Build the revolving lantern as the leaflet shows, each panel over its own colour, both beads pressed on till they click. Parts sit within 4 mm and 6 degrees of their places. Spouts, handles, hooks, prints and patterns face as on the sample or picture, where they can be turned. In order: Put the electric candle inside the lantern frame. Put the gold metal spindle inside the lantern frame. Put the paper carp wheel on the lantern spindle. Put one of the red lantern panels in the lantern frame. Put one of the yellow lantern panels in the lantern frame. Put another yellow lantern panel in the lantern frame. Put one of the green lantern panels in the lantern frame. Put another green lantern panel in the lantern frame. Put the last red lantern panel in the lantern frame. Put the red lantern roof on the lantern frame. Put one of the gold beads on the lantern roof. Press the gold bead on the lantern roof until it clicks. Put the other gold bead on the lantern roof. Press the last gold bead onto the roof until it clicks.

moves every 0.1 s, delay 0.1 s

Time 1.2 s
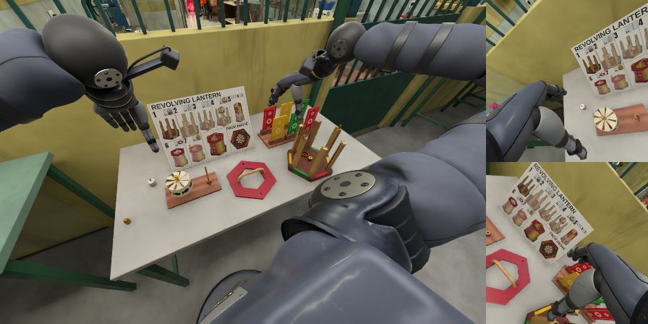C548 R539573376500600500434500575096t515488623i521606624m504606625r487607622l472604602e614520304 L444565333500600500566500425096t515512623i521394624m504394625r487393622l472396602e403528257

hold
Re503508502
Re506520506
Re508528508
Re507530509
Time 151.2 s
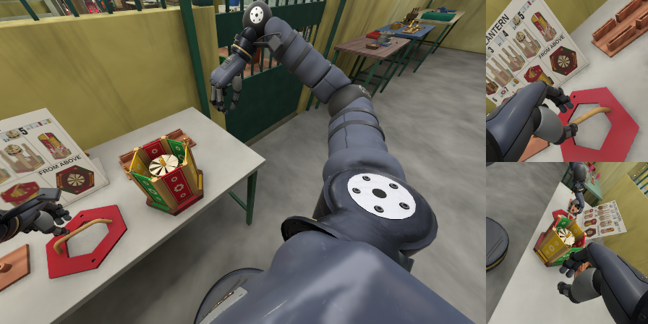C548 R493567369500600500415500448014t515532624i524561626m507561625r490540566l479540559e573556353 L384610294501600500567499426027t515474624i524433625m506432625r490460566l479461560e376550199

hold
L500499500
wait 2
L500507500e500501501
L500515500501500501500e500503502
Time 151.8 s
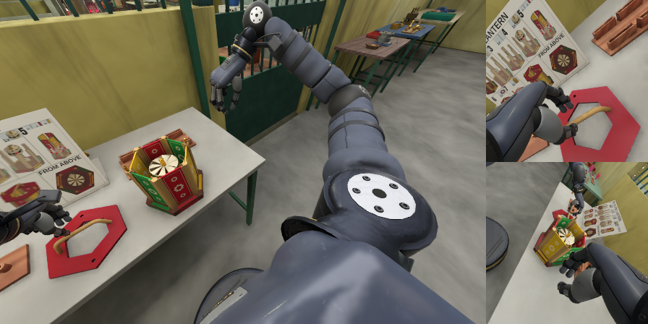C548 R493567369500600500415500448014t515532624i524561626m507561625r490540566l479540559e573556353 L384611294500600500567500426027t515474624i524433625m506432625r490460566l479461560e376551199

L500520500
L500521499
L500517500
L500512500
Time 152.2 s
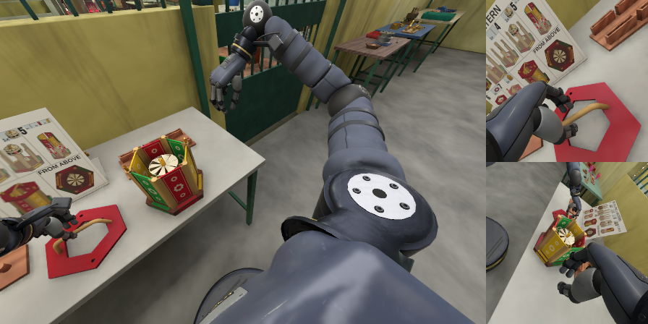C548 R493567369500600500415500448014t515532624i524561626m507561625r490540566l479540559e573555353 L384618294500600501567501426027t515474624i524433625m506432625r490460566l479461560e376553199

L500506500
hold
hold
Lt500496500i500504500m500504500
Lt500495500i500505500
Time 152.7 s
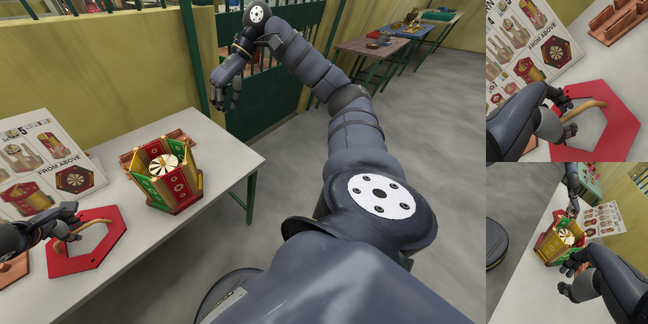C548 R493567369500600500415500448014t515532624i524561626m507561625r490540566l479540559e573555353 L384621294500600501567501426027t515474624i524433625m506432625r490460566l479461560e376554200

Lt500495500m500504500
Lt500495500i500505500m500504500
Lt500496500i500505500m500504500
Lt500496500i500505500m500504500
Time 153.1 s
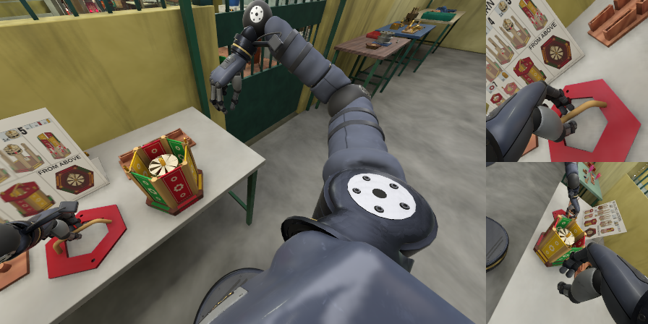C548 R493567369500600500415500448014t515532624i524561626m507561625r490540566l479540559e573555353 L384621294500600501567501426016t515469624i524438625m506437625r490460566l479461560e376554200

Lt500496500i500505500m500504500
Lt500495500m500504500
Lt500501500i500500499m500504500
Lt500497499i499503499m500501500
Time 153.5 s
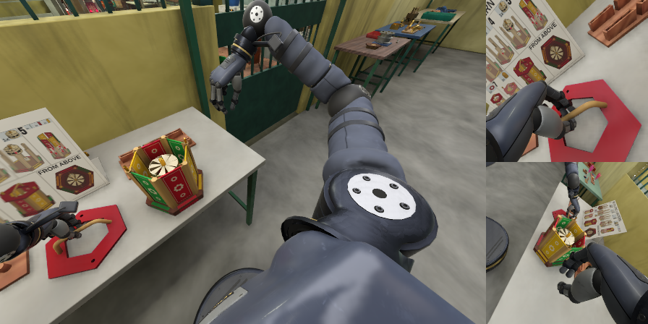C548 R493567369500600500415500448014t515532624i524561626m507561625r490540566l479540559e573555353 L384621294500600501567501426009t515466625i524442626m506442625r490460566l479461560e376554200

Lt501493498i499505499m500502499r500500499l500500499
Lt501487496i499506499m500503498r500500497l501500497
Lt501486496i499507498m500504498
Lm500504498r500500497
Lm500505498r500500497l501500497
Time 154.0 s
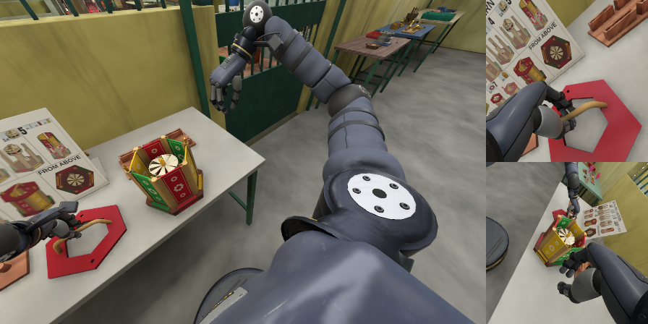C548 R493567369500600500415500448014t515532624i524561626m507561625r490540566l479540559e573555353 L384621294500600501567501426007t515465624i524443626m506442625r490460563l479461557e376554200

hold
Lr500500497
L500499500r500500497l500500498
L500491500
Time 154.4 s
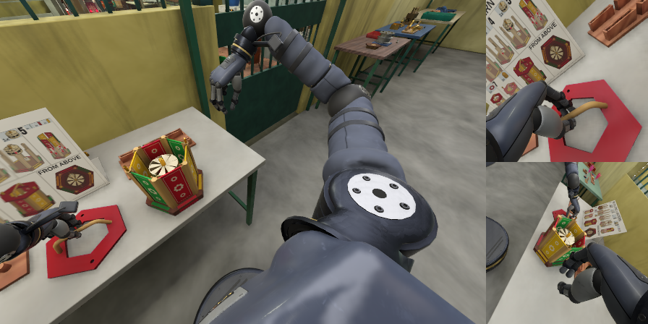C548 R493567369500600500415500448014t515532624i524561626m507561625r490540566l479540559e573555353 L384621294500600501567501426007t515465625i524443626m507442625r491460560l479461555e376554200

L501481500500501500500
L506466501500507500500t502487496r499499498l500499498
L512454503500513500500e501478493
L515447504500517500500e502475495
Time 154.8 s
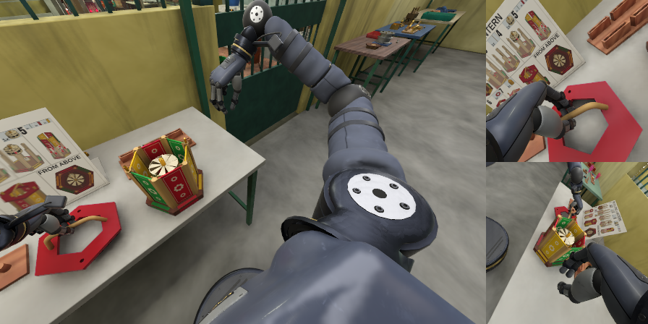C548 R493567369500600500415500448014t515532624i524561626m507561625r490540566l479540559e573555353 L385611294500600501562501422007t515465625i524443626m507442625r490460558l479460552e377551198

L516446505500518500500e502477495
L516447505500518500500m499506497r500498499l500499499e502481496
L516448505500518499500e503480499
L517448506500519499500
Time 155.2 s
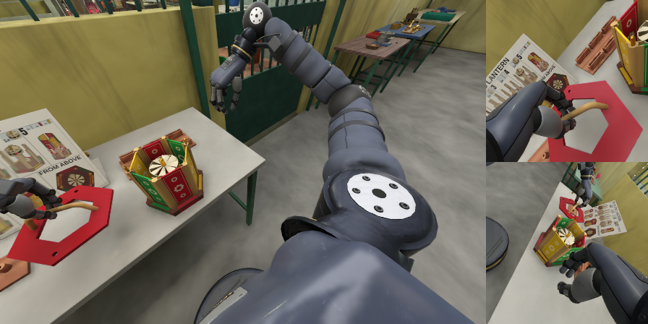C548 R493567369500600500415500448014t515532624i524561626m507561625r490540566l479540559e573556353 L392588296499600501540501408007t515465625i524443626m506442625r490459556l478459551e377542196

L518448508500520500500
L520454513500521500500
L522462519500522500500
L524477527499521500500
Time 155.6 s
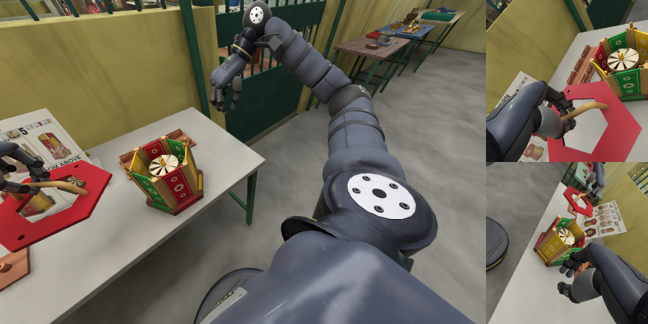C548 R493567369500600500415500448014t515532624i524561626m507561625r490540566l479540559e573556353 L400568301500600501510501401007t515465625i524443626m506442625r490458556l478459551e378535200

L527491534500521500500
L531499539500522500500e506499543
L534500540500523500500e510499548
L538500539500524500500e513502550
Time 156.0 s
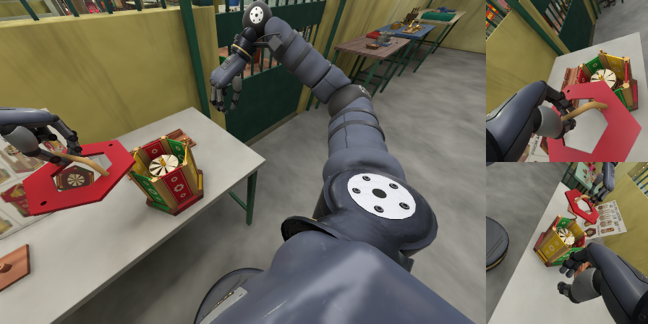C548 R493567369500600500415500448014t515532624i524561626m507561625r490540566l479540559e573556353 L413563316500600500477500403007t515465625i524443626m506442625r490458556l478459551e381532216

L541500538501524500500e516505549
L542500535501523500500e520505549
L542501532500523500500e523507546
L538504525500521500500e522509539
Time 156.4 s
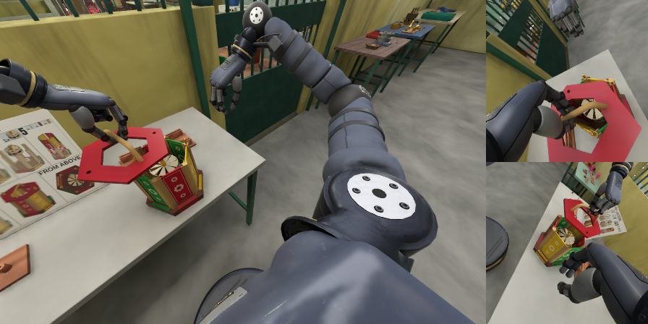C548 R493567368500600500415500448014t515532624i524561626m507561625r490540566l479540559e573556353 L430564332500600500445500417007t515465625i524443626m506442625r490458556l478459551e388534238

L531509517500518500500e518510529
L519511508501513500500e510508516
L508510501501507500500
L501506498500503500500
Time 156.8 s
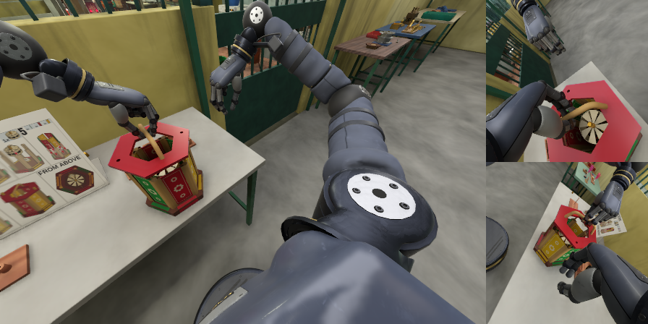C548 R493567368500600500415500448014t515532624i524561626m507561625r490540566l479540559e573556353 L442568338500600500427500432007t515465625i524443626m506442625r490458556l478459551e395537251

hold
hold
hold
L500502500501499498500
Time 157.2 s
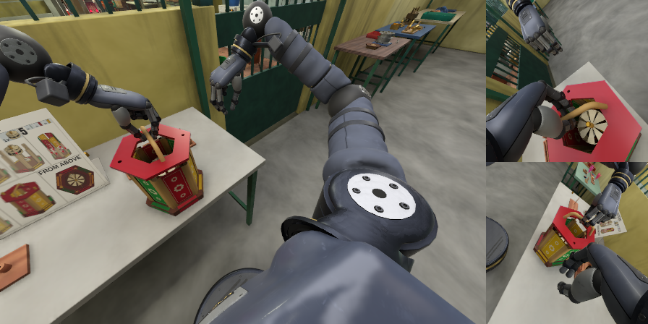C548 R493567368500600500415500448014t515532624i524561626m507561625r490540566l479540559e573556353 L442569338500600500426500433007t515465625i524443626m506442625r490458556l478459551e395538252

L499506500501499496500
L499508500
L500507500
L500506500
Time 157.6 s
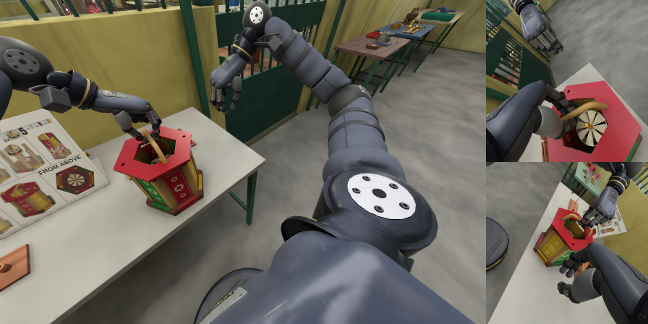C548 R493567369500600500415500448014t515532624i524561626m507561625r490540566l479540559e573556353 L442571338504600501426503433007t515465625i524443626m506442625r490458556l478459551e395541251

L500505499
hold
hold
hold
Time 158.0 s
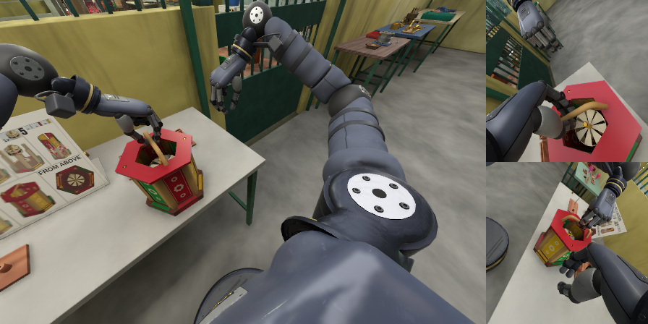C548 R493567369500600500415500448014t515532624i524561626m507561625r490540566l479540559e573556353 L442573338504600501426503433007t515465625i524443626m506442625r490458556l478459551e394542251

hold
L500502500
L500504500
L500506500
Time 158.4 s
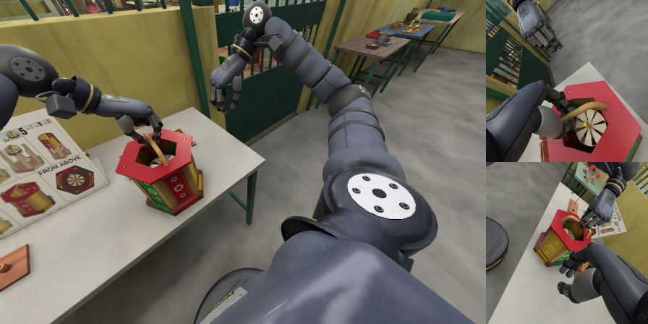C548 R493567369500600500415500448014t515532624i524561626m507561625r490540566l479540559e573556353 L442574338503600501426503433007t515465625i524443626m506442625r490458556l478459551e394542251

L500505500
L500503500
hold
hold
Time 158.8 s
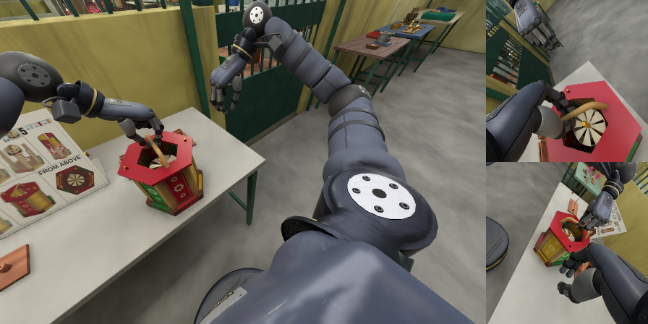C548 R493567369500600500415500448014t515532624i524561626m507561625r490540566l479540559e573556353 L442576338503600501426503433007t515465625i524443626m506442625r490458556l478459551e394543251

L500500499t502491497i499506498m500504498r500499500
Lt501497499i499502499m500501499r500499500
Lt500501500i500499500m500499500r500501500
Lt500502500i500497500m500498500r500501500
Lt500503500i500496500m500497500
Lt500504500i500496500m500496500
Lt500505500i500493500m500495500r500500503l500501501
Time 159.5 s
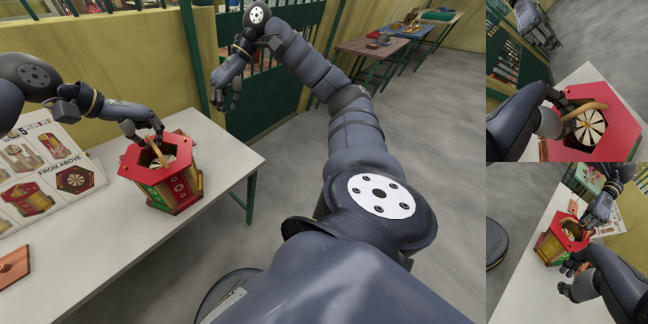C548 R493567369500600500415500448014t515532624i524561626m507561625r490540566l479540559e573556353 L442576338504600501426503433012t515467625i524441626m506440625r490458556l478459551e394543251

Lm500496500r500501504l500502505
Lr500501508l500501504
Li499499500r500501506
L501498500l501500504
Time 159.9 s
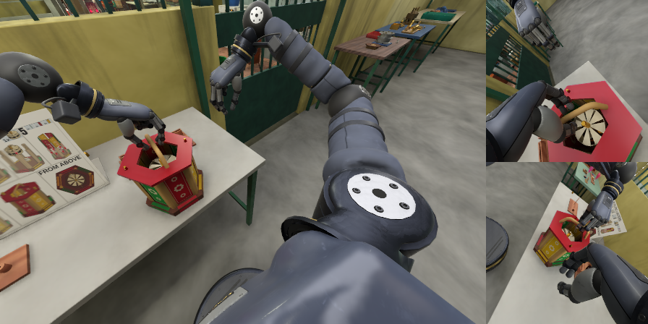C548 R493567369500600500415500448014t515532624i524561626m507561625r490540566l479540559e573556353 L442576338504600501426503433022t514472625i524434626m506435625r490459560l478461554e394543251

L501492500r500500502
L500484500t500503500i500498500m500497501r500500502l501501504
L500477500500498500500m500497501l500500502
L499475498500496500500m500497500
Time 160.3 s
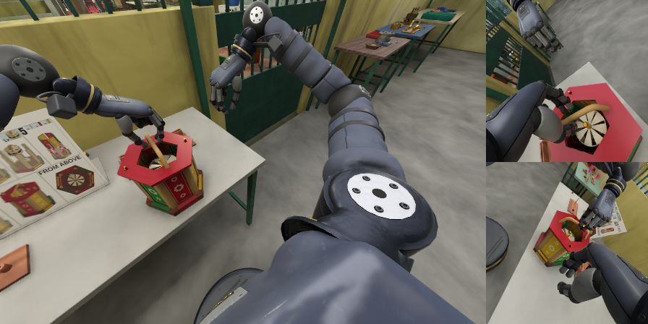C548 R493567369500600500415500448014t515532624i524561626m507561625r490540566l479540559e573556353 L442572338503600501426503433023t514473625i523434626m506434625r490460565l479461558e394542251

L492481493500494500500e495486489
L483488486500491500500t501500500e488488479
L471493476500486500500
L462496468500483500500
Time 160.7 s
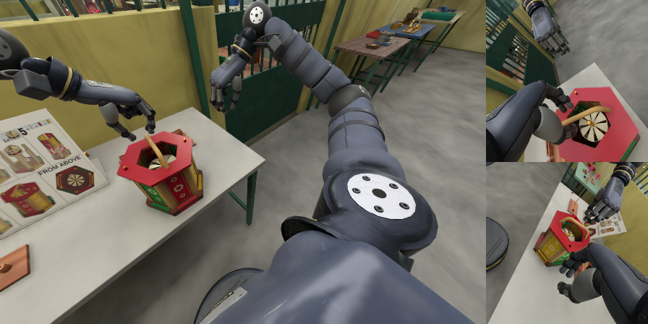C548 R493567368500600500415500448014t515532624i524561626m507561625r490540566l479540559e573556353 L439564335503600501433503426028t514475625i524432626m506432625r490460566l479461559e392536247

L459498464500483500500
L459499464500483500500e481497452
L459500465499483500500e485496452
L459500466499483500500
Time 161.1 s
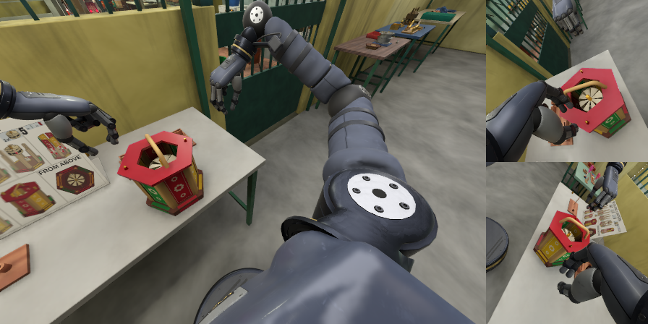C548 R493567369500600500415500448014t515532624i524561626m507561625r490540566l479540559e573556353 L422563321503600502454503411028t515475625i524432626m506432625r490460566l479461559e383535227

L459500466499484501500
L459500465499484501500
L459500464500483500500
L459499465500483500500e499503457
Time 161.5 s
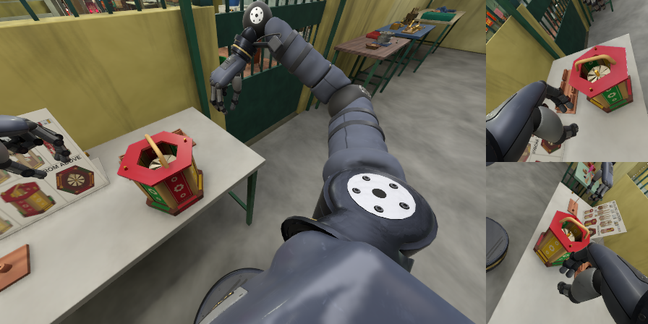C548 R493567369500600500415500448014t515532624i524561626m507561625r490540566l479540559e573556353 L404563306502600502477502403028t515475625i524432626m506432625r490460566l479461559e378536207

L459499465499483500500e502501460
L459500465499483501500e503504464
L459500465499483501500e504507465
L459500466500483500500e506504467
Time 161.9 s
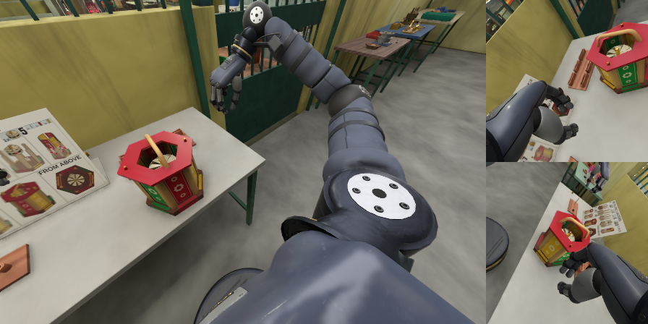C548 R493567369500600500415500448014t515532624i524561626m507561625r490540566l479540559e573556353 L386563291501600502503502400028t515475625i524432626m506432625r490460566l479461559e379538189

L459500465500483500500
L459500465499484500500
L459502466499483500500
L459506466499483500500
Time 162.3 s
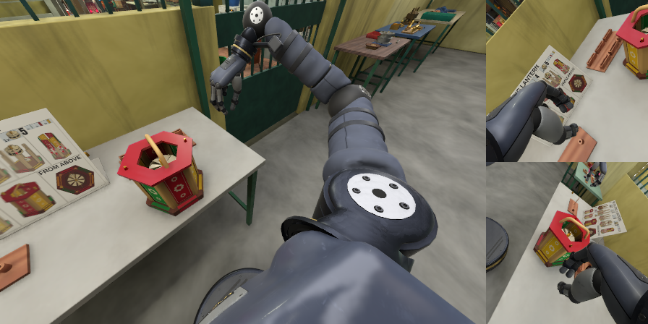C548 R493567369500600500415500448014t515532624i524561626m507561625r490540566l479540559e573556353 L368563276501600502528502404028t515475625i524432626m506432625r490460566l479461559e381541176

L460511466499483501500
L461514466499482501500
L462519468499482500500
L463523469500482500500
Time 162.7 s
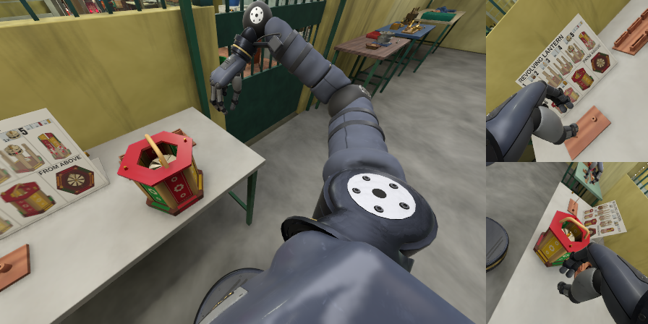C548 R493567369500600500415500448014t515532624i524561626m507561625r490540566l479540559e573556353 L351567261500600502552501414028t515475625i524432626m506432625r490460566l479461559e385545166

L464527470500483501500
L466529471499483501500
L467531472499483500500
L467532472500483500500
